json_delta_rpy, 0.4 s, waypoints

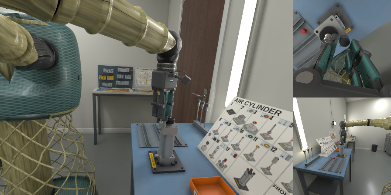R 604 -413 219, -1 0 -100, -81 -58 0, 26. Base. Camera 471 -862 376, 16 96 -22, 99 -15 6

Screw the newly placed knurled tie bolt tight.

{"arm": {"position": {"x": 8.9, "y": -13.4, "z": 0.1}, "rotation": {"roll": 0.1, "pitch": 0.0, "yaw": 25.4}}}
